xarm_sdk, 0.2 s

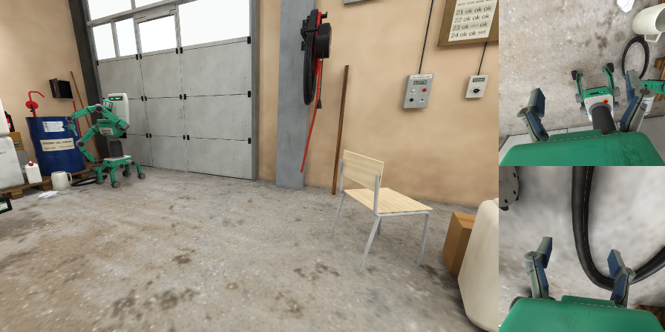R 134 -355 99, -5 4 -100, -9 -100 -3, 88. L 543 43 786, 0 0 -100, 0 -100 0, 116. Base. Camera 2040 3146 1068, -88 -40 -25, -41 91 0
right.set_servo_cartesian([134.5, -354.7, 98.8, -178.3, 3.0, -5.2])
right.set_gripper_position(642)
left.set_servo_cartesian([543.4, 42.7, 786.2, -179.9, 0.1, 0.0])
left.set_gripper_position(850)
base.move(0.0, 0.0, 0.0)

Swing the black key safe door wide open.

right.set_servo_cartesian([143.4, -353.1, 87.2, -179.3, 0.8, 3.8])
right.set_gripper_position(613)
left.set_servo_cartesian([543.5, 42.7, 786.0, -179.8, 0.1, 0.0])
base.move(0.1, -0.2, 0.0)
